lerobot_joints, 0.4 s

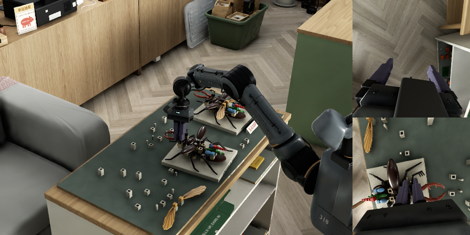R joints 158 41 92 77 66 57 -63, 194 -739 962, 17 21 -96, 51 -85 -10, 13. L joints 22 -10 -37 90 13 -115 26, 462 -37 707, 0 0 -100, 0 -100 0, 94. Torso joints 246. Base. Camera 1135 634 2110, -47 -70 -54, -84 55 2
{"right_j1.pos": 158.4, "right_j2.pos": 41.4, "right_j3.pos": 92.0, "right_j4.pos": 77.2, "right_j5.pos": 65.5, "right_j6.pos": 56.7, "right_j7.pos": -63.4, "right_grip.pos": 13, "left_j1.pos": 22.5, "left_j2.pos": -10.4, "left_j3.pos": -36.8, "left_j4.pos": 90.4, "left_j5.pos": 13.0, "left_j6.pos": -115.0, "left_j7.pos": 25.9, "left_grip.pos": 100, "t1.pos": 246.4, "forward.pos": 0.0, "left.pos": 0.0, "turn_left.pos": 0.0}

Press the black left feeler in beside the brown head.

{"right_j1.pos": 157.9, "right_j2.pos": 42.1, "right_j3.pos": 92.2, "right_j4.pos": 76.9, "right_j5.pos": 65.4, "right_j6.pos": 55.8, "right_j7.pos": -64.1, "right_grip.pos": 0, "left_j1.pos": 22.5, "left_j2.pos": -10.4, "left_j3.pos": -36.8, "left_j4.pos": 90.3, "left_j5.pos": 13.0, "left_j6.pos": -115.0, "left_j7.pos": 25.9, "left_grip.pos": 100, "t1.pos": 246.4, "forward.pos": 0.0, "left.pos": 0.1, "turn_left.pos": 0.0}
